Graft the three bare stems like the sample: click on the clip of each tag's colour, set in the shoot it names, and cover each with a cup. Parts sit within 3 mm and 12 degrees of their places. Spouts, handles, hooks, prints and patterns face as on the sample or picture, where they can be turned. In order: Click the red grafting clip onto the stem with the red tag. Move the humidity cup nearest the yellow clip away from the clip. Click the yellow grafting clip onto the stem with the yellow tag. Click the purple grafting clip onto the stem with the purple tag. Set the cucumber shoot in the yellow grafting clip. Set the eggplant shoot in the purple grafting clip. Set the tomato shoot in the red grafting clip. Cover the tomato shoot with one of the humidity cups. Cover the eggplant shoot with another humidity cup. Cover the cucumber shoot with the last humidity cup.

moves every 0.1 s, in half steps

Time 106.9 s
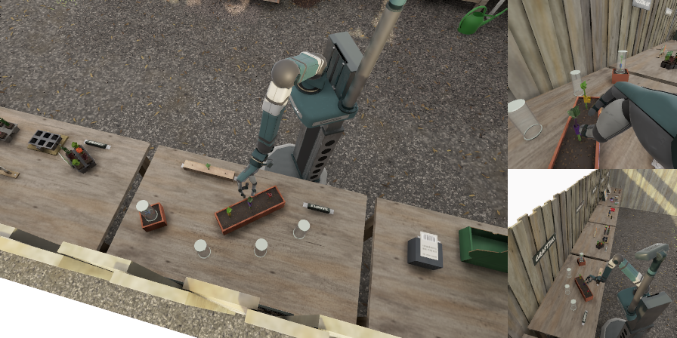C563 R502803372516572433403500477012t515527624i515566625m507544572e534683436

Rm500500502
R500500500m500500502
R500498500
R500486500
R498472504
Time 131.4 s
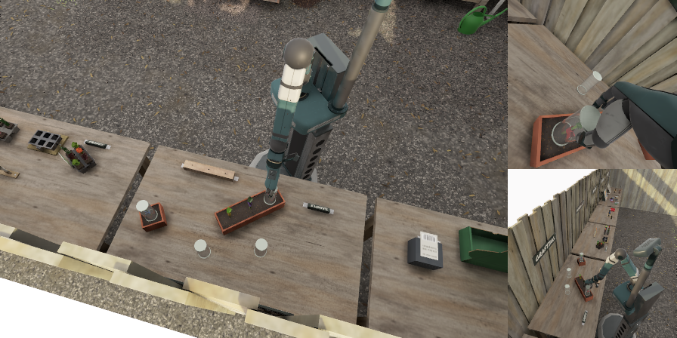C563 R528795375500600500472500404032t515514624i515576625m506545565e542661435

hold
Rt500504500i500497500
Rt499500500i501500500
Rt499498500i500502500
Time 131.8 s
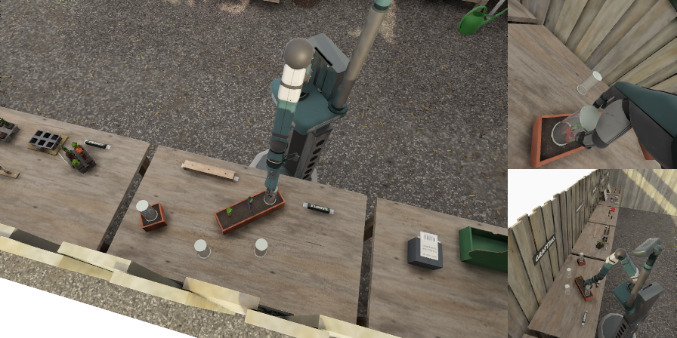C563 R528795375500600500472500404033t515513624i516576625m506545565e542661435

Rt499496500i500504500
Rt500492500i500510500m500499502
Rt500494500i500509500m500499505
Rt500498500m500499507
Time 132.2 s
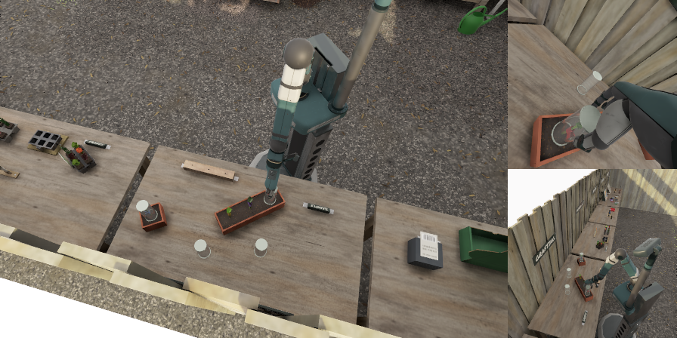C563 R528795375500600500472500404043t515506624i516585625m506544567e542661435

Rm500500506
R499496502m500500504
R499488502m500500503
R500476500
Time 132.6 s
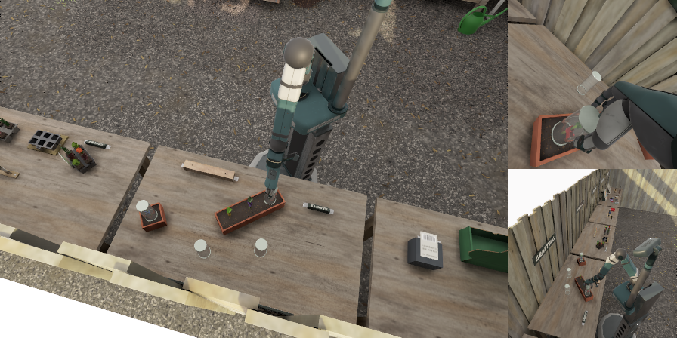C563 R528794375500600500471500404043t515507624i516587625m506543573e542660436

R500464500
R502460501
R500464500
R500476500
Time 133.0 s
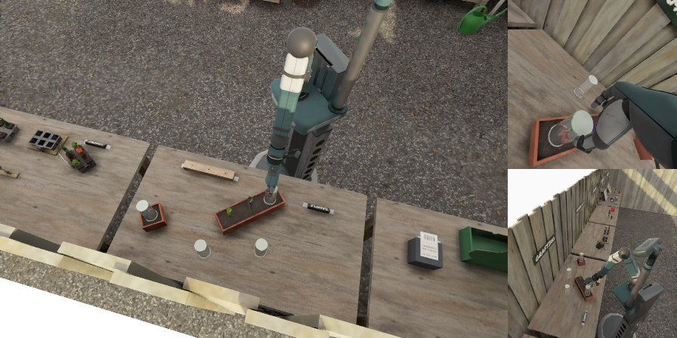C563 R528787375500600500472500404043t515507624i516587625m506543574e544656442

R500488500
R500496500
hold
hold
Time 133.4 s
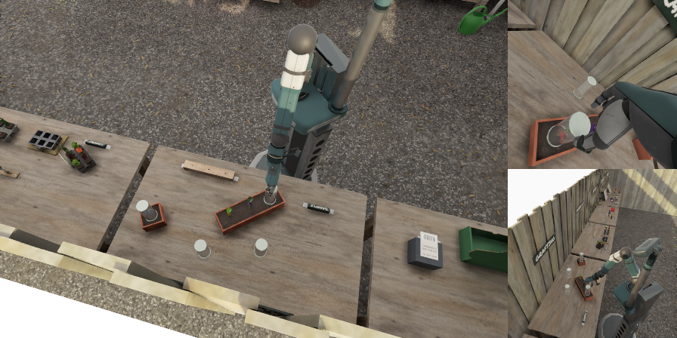C563 R528785375500600500472500404043t515507624i516587625m506543574e544655444

R497484492t500495500i499505500
R496470480
R491472455500498500500
R488488431i500501500
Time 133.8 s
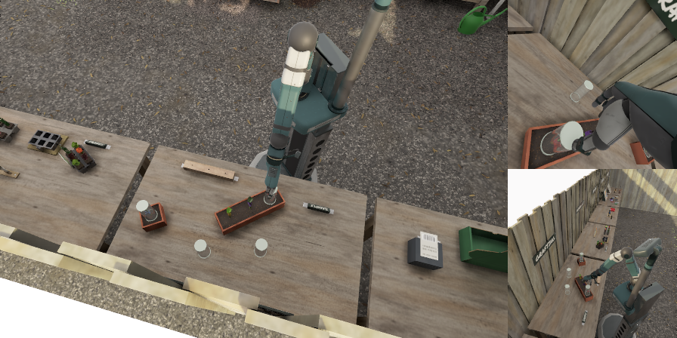C563 R527781369500600500472500404050t515502624i515591625m506543574e545654445

R481508408
R480524398500498500500
R480534398
R481538401
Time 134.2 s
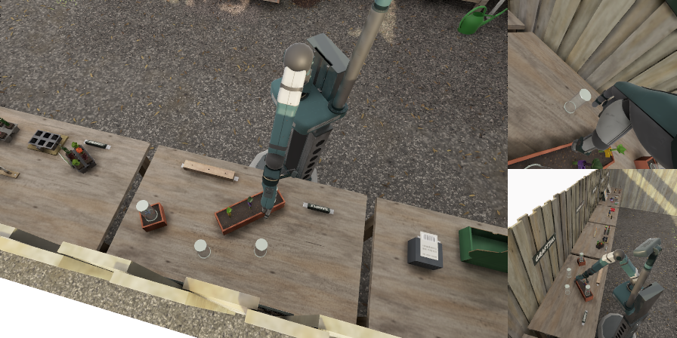C563 R523786348500600501473501404051t515502624i515592625m506543574e542663432

R481542401497498501500
R481544401
R481542403
R484538411500498500500
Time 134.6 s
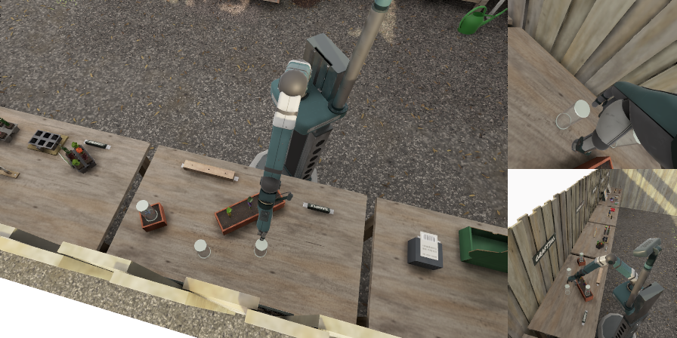C563 R519794328500600501474501403051t515502624i515592625m506543574e539678419

R486534426
R488530443
R494522463
R496514480
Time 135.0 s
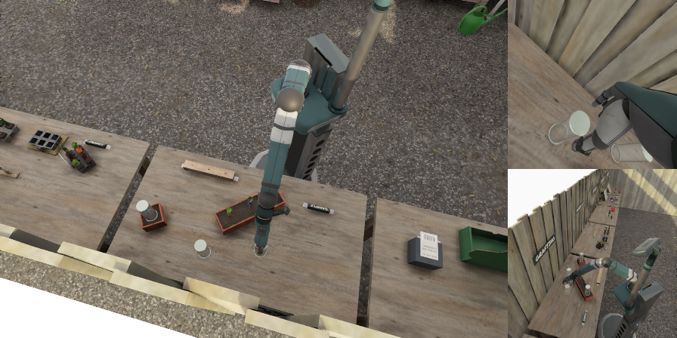C563 R517800317500600501475501403051t515502624i515592625m506543574e537690411

R498506490
R499504497
hold
hold
hold
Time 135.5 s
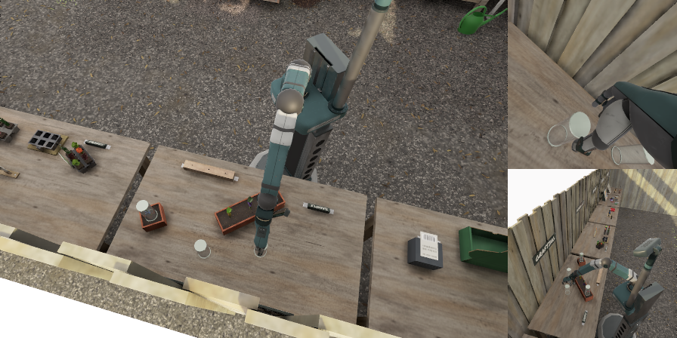C563 R517801317500600501475501403051t515502624i515592625m506543574e537691411

R500510500t500503500i500498500
R500522500t501507501i501494501m500500498
R500532500t500502500i500498500m499500500
R500534500t500505500i500495500m500500499
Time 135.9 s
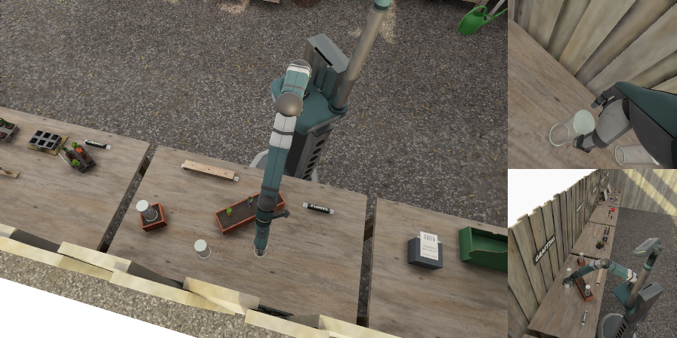C563 R517806317500600501475501403045t515506625i515588626m506543574e537694409

R499532502t500501500i500501500m500500501
R499526502t500506500i500495500m500500499
R499518502t500499500i500501500m500500501
R500508500t500498500
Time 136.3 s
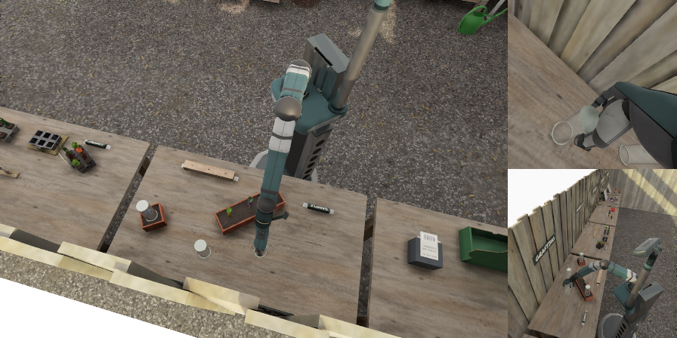C563 R516810317500600501475501403041t515509625i515586626m506543574e536697408

R500504500i500502500
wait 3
Rt500504500i500497500
hold
Ri500496500
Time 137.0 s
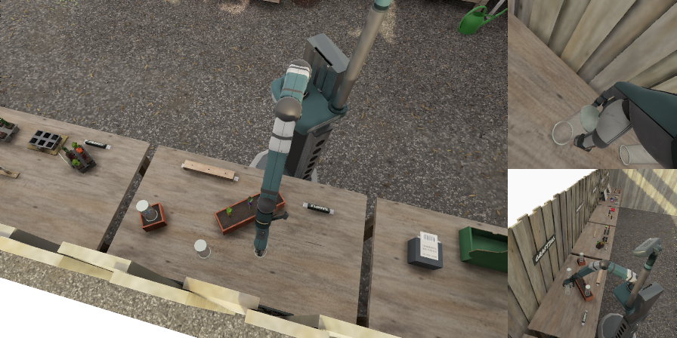C563 R516811317500600500475500403040t515510625i515585626m506543574e536698408

Rt500503500i500496500
Rt500503500i500496500
Rt500503500i500496500
Rt500503500i500495500
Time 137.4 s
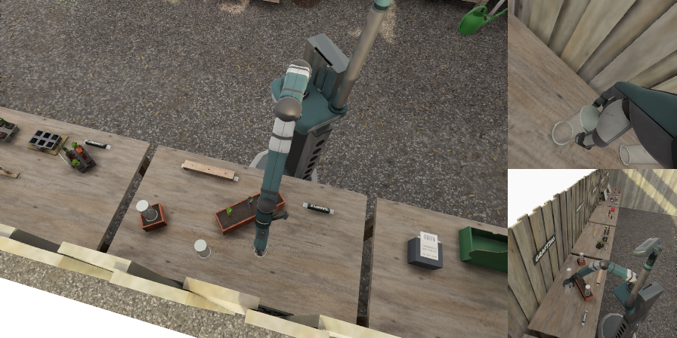C563 R516811317500600500475500403034t515513625i515580626m506543574e536698408

Rt500503500i500495500
Rt500499500i500494500
Rt500503499i500496499m500500499
Rt501507499i501494499m500500497
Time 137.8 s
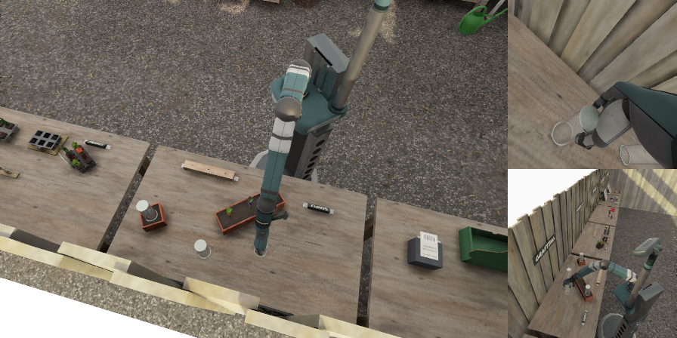C563 R516811317500600500475500403032t515513624i515576625m506543574e536698408

Rt501508499i501496499
Rt501508499i501494499m500500497
Ri500493499m500500497
Rt500507500m500500497
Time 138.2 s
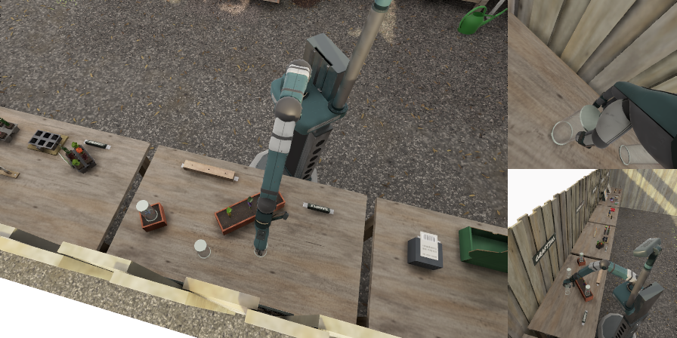C563 R516811317500600500475500403031t515514624i515576625m506544570e536698408

Rm500500497
hold
R500492500m500500497
R500482500
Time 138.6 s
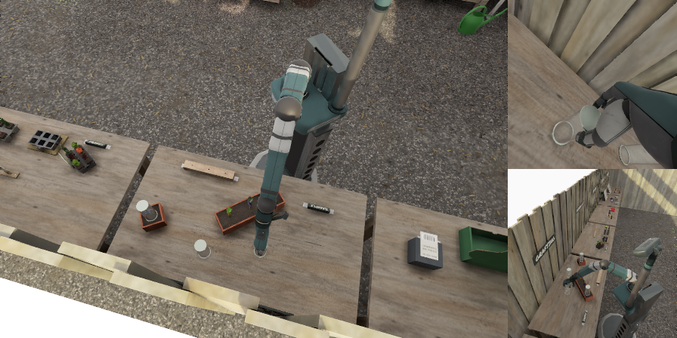C563 R516810317500600500475500403031t515514624i515576625m506544566e536698408

R499468502
R501450503m500501499
R499430506
R496412512
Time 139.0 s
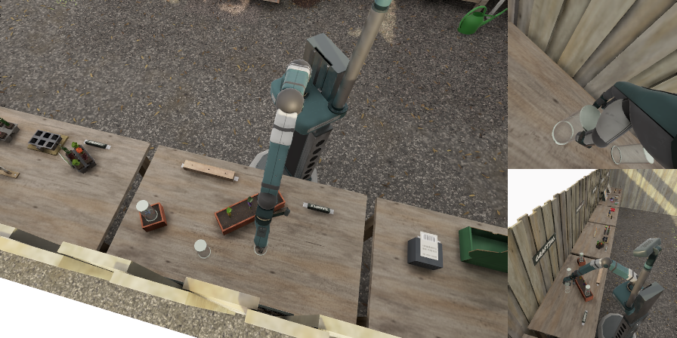C563 R516798317500600500475500403031t515514624i515576625m506544565e537691411

R494404521500502500500
R491402531500504500500
R489408544500504500500
R486416558500504500500
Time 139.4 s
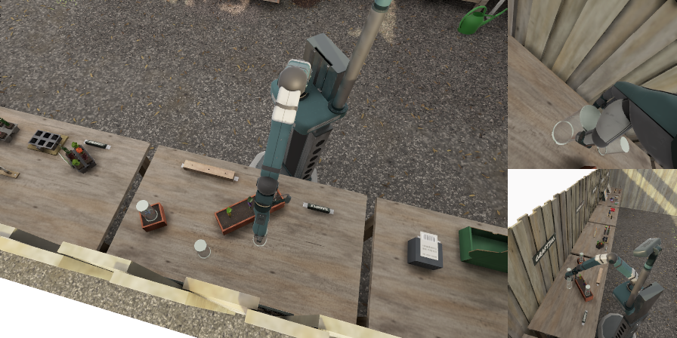C563 R515779325500600500473499404031t515514624i515576625m506544565e538676420

R483426570500506500500
R477438580503508499500
R477450587503510499500
R474460592501510498500
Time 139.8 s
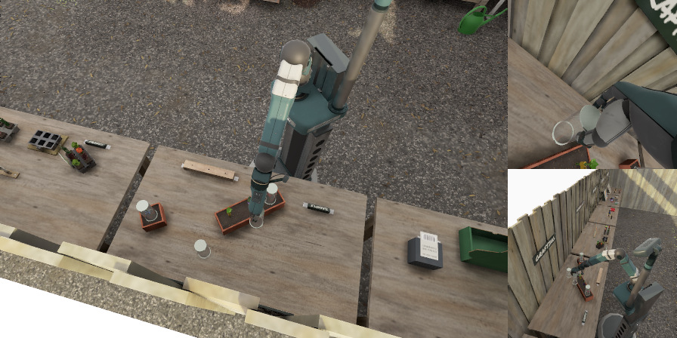C563 R511767341500600500467500406031t515514624i515576625m506544565e539662435

R473466594500510500500
R474470592502510501500
R477478580503510499500
R480488566503508499500
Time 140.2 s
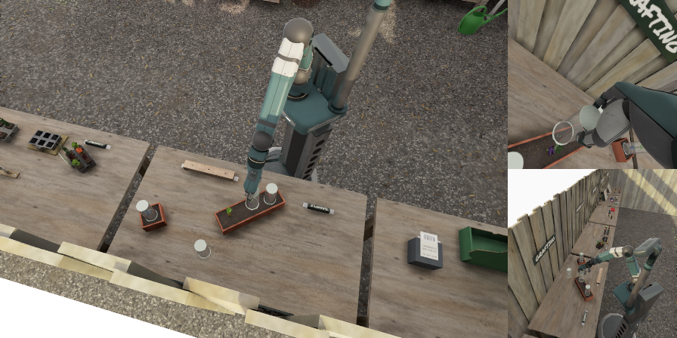C563 R506761359500600500460500408031t515514624i515576625m506544565e541653449

R485500548502506501500
R490508529500504500500
R494510513
R496506503
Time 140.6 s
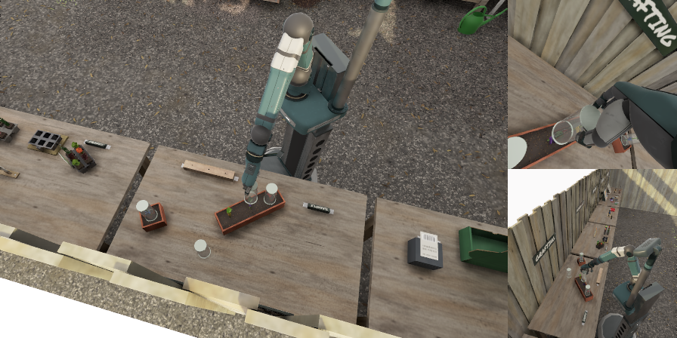C563 R505762364500600500458500409031t515514624i515576625m506544565e541652452

hold
R500502500
Rt499507499
hold
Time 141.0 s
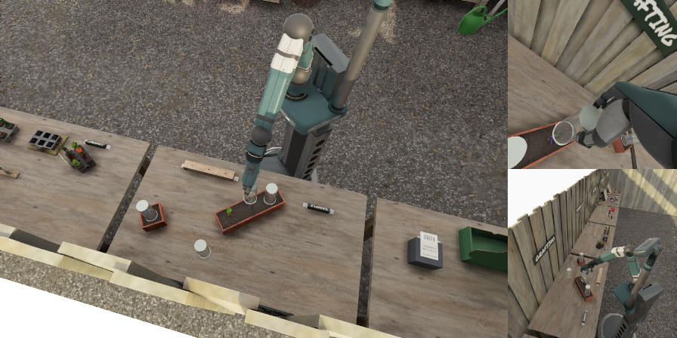C563 R505763364500600500458500409031t515514624i515576625m506544565e541652452

hold
R500510500
R502524501
R502542501
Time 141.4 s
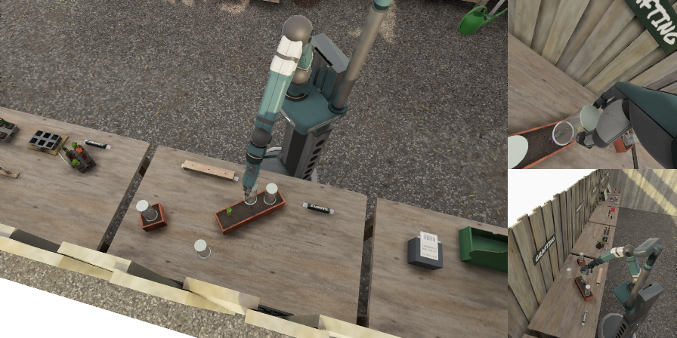C563 R505766364500600500458500409031t514514624i515576625m506544565e540653450

R501556498
R500568500
R500572500
R500574500
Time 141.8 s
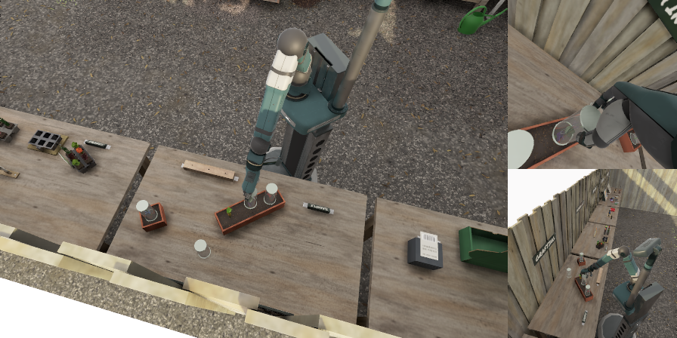C563 R505780364500600500458500409031t514514624i515576625m506544565e537657443

R500572500
R500562500
R499548502
R499534502
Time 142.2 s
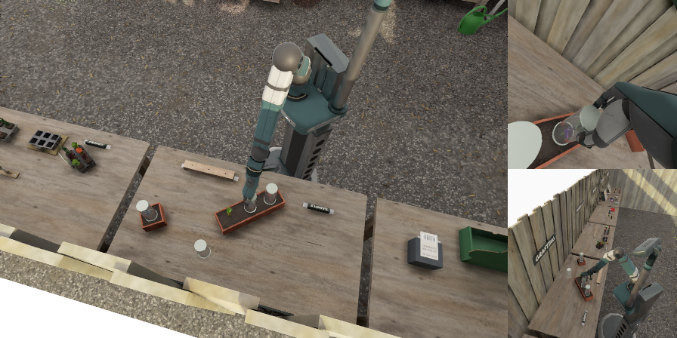C563 R505792364500600500458500409031t514514624i515576625m506544565e533664434

R499522502
R500514500
R500508500
R500504500
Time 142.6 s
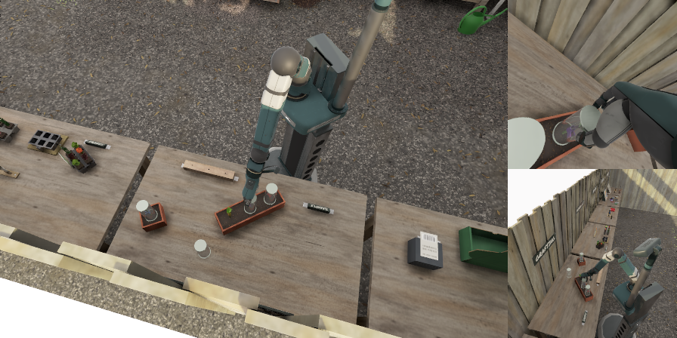C563 R505795364500600500458500409031t514514624i515576625m506544565e532666432

R500502500
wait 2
Rt500503500i500497500
Rt501500500i500499500
Rt500498500i500502500
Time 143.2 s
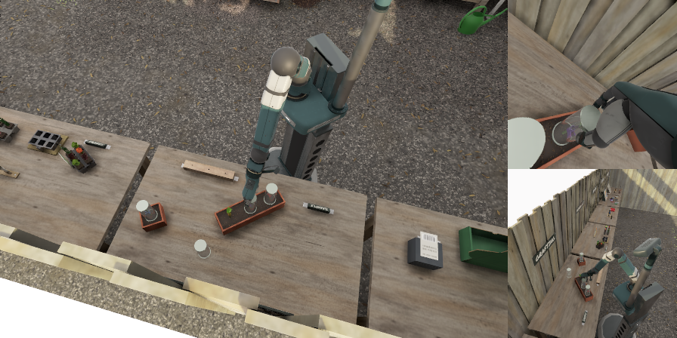C563 R505795364500600500458500409033t514513624i515577625m506544565e532667432

Rt500496500i500504500
Rt500492500i500509500m500499502
Rt500494500m500499505
Rt501497500m500500506
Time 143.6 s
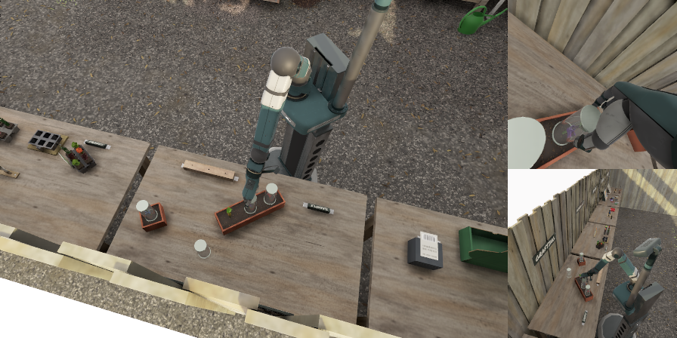C563 R505795364500600500458500409043t514507624i515586625m506543568e532667432

Rm500500506
R500496500m500500504
R500488500m500500503
R499476502
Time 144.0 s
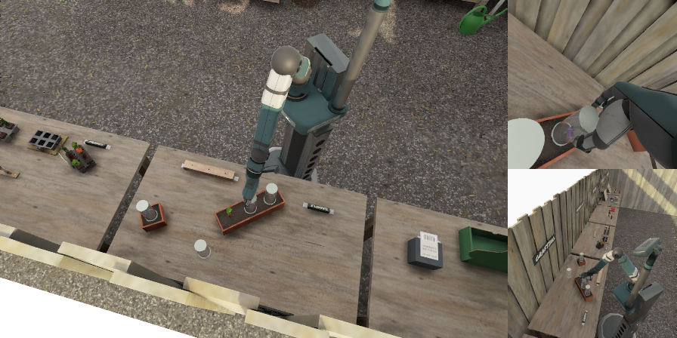C563 R505794364500600500458500409043t515507624i515586625m506544574e532666432

R499464502
R500460500
R500464500
R500476500
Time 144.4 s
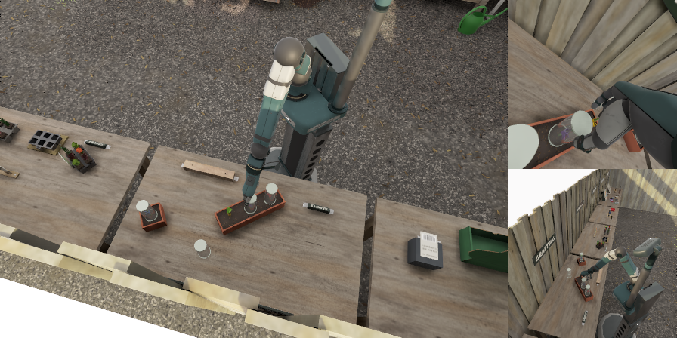C563 R505786364500600500458500409043t515507624i515586625m506544574e534662437

R500488500
R500496500
hold
hold
R489488490501498503500t500495500i501505500
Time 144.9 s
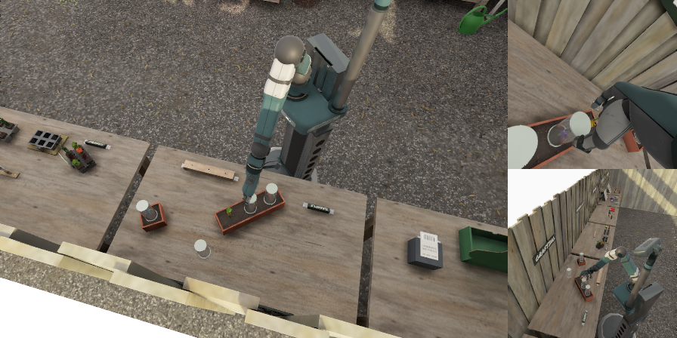C563 R505786364500600500458500409043t515507624i515586625m506544574e535661438

R477480479503496504500
R461486462501494507500i500504500
R446498448502492510500
R433510437503490513500
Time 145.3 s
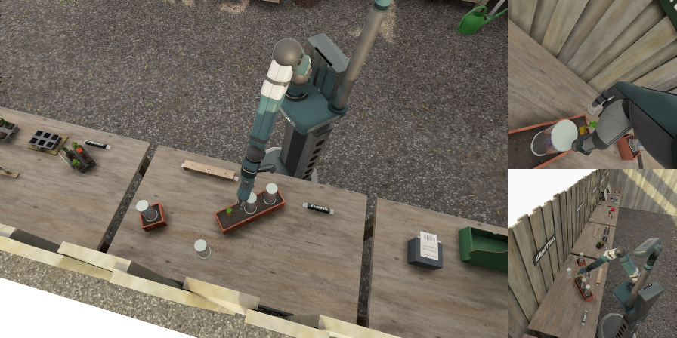C563 R497783357495600501462499408051t515502624i515592625m506544574e532663436

R425516431504488513500
R423520430504488515500
R422520427502488514500
R424520428502486514500
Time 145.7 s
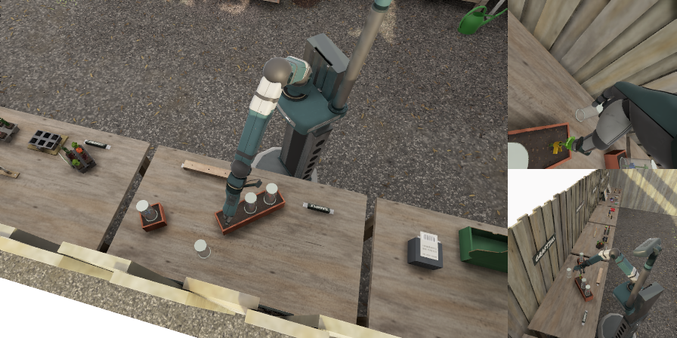C563 R481787342486599503470499405051t515502624i515592625m506544574e525675427

R422520427504486515500
R421522429504486515500
R424524428503486517500
R429528433502486514500
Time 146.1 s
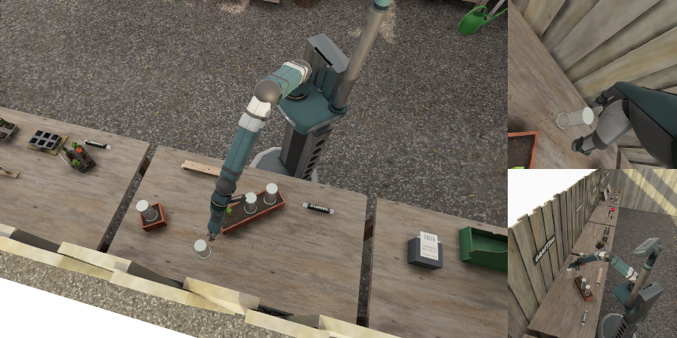C563 R465791327475597505480500402051t515502624i515592625m506544574e518692418

R435530438502488514500
R446532451501490512500
R460534464500492509500
R477528479
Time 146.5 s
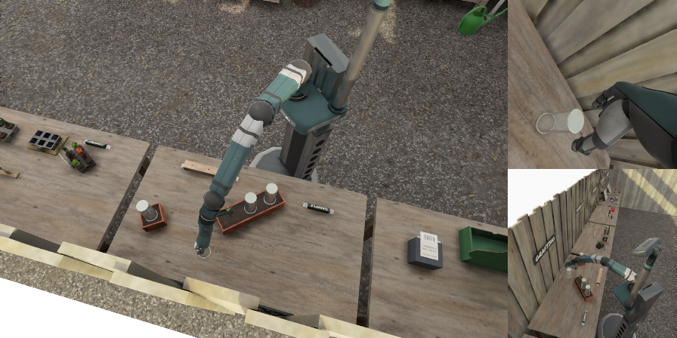C563 R453798317467594505487500401051t515502624i515592625m506544574e513712413

R491520491
R497510496499500502500
hold
hold
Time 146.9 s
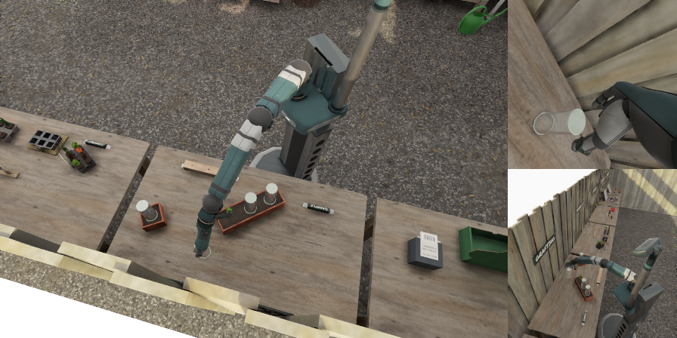C563 R452801316466594504488500401051t515502624i515592625m506544574e512717412

R500500500
R500500500500500500500
hold
hold
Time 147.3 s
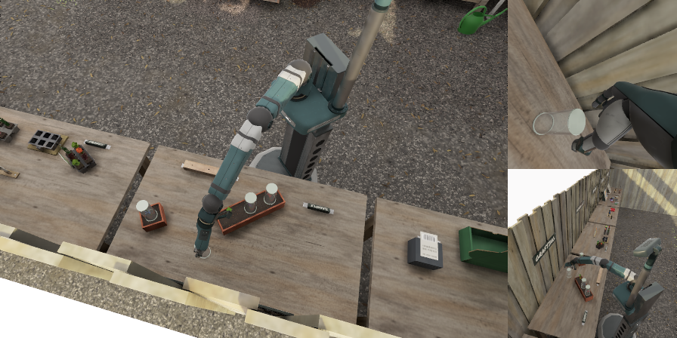C563 R452801316466594504488500401051t515502624i515592625m506544574e512717412

R502512501t500504500i500495500
R502524501i500496500m500500499
R500532500t500504500i500497500m500500501
R500534500t500504500i500497500m500499500
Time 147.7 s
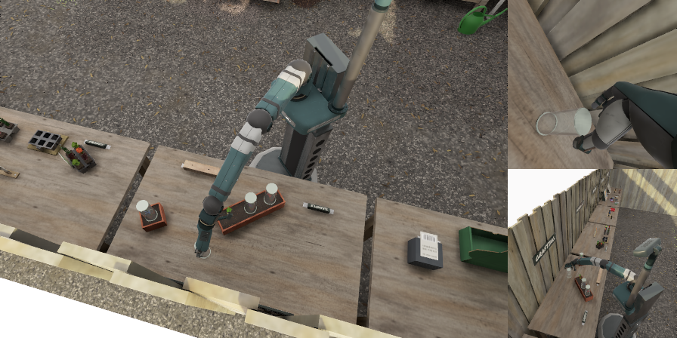C563 R452806316466594504488500401045t515506624i515588625m506544574e512720412

R500530500t500501500i500499500m500500501
R502526501
R500518500
R500510500
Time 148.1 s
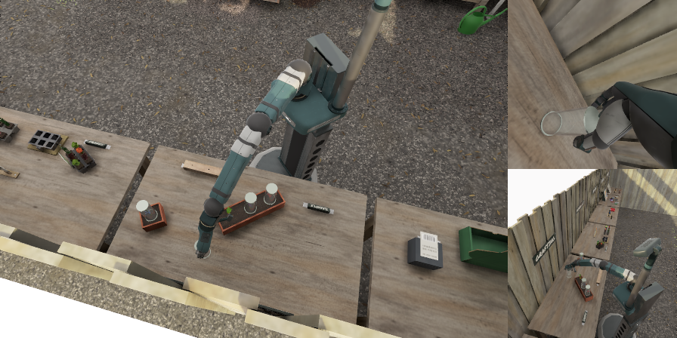C563 R452811315466594504488500401043t515507624i515587625m506544575e512725412

hold
R499500502
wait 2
Rt500504500i500495500
hold
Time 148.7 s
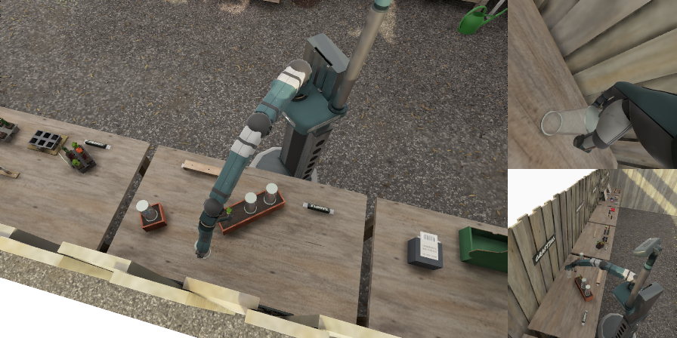C563 R452811316466594504488500401040t515509624i515584625m506544575e512725412

Rt500504500i500495500
Rt500504500i500495500
Rt500504500i500495500
Ri500495500
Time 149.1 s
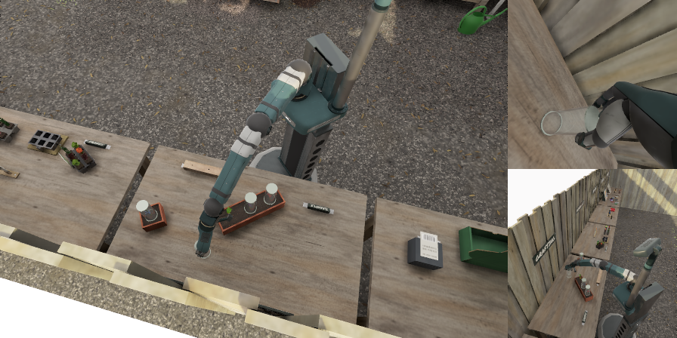C563 R452811316466594504488500401033t515513624i515578625m506544575e512725412

Rt500504500i500495500
Rt500502500i500497500m500500499
Rt501506499i501494499m500500497
hold
Rt501508499i501493499m500500497
Rt500507500m500500497
Rm500500497
Rm500500497
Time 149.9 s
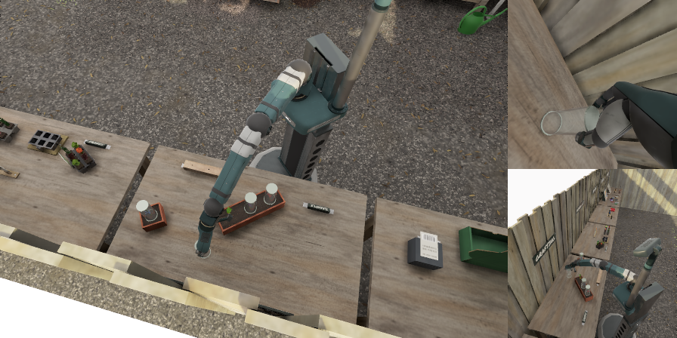C563 R452811316466594504488500401031t515514624i515576625m506544569e512725412

hold
R500498500m500500497
R502490501
R502478501
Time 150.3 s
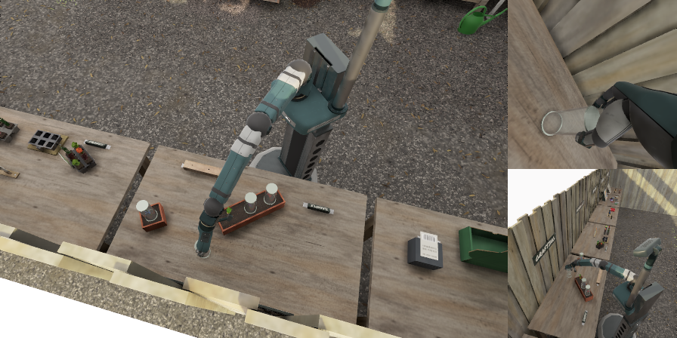C563 R452809316466594504488500401031t515514624i515576625m506544566e512724412

R500458500m500501498
R501442503
R504420506
R510408512
